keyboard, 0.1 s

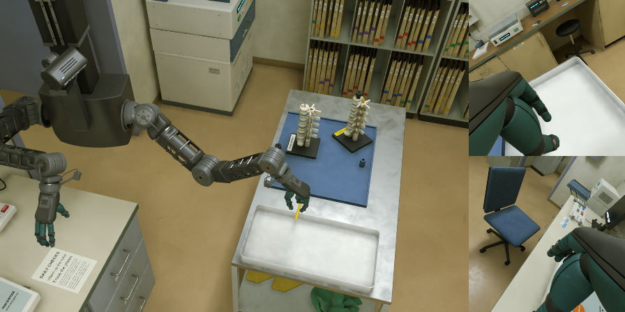R -599 1278 899, 2 100 -3, -20 -3 -98, 96, tips 15 -12 123, 21 106 124, 4 106 125, -13 107 122. L 199 1398 1063, -2 99 -10, -97 0 25, 12, tips 14 -27 124, 16 -66 126, 7 -44 73, -10 -40 65. Base. Camera 1604, -1 72 69, 100 2 0

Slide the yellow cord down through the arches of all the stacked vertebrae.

L> f7 w1 i3 l1 z8
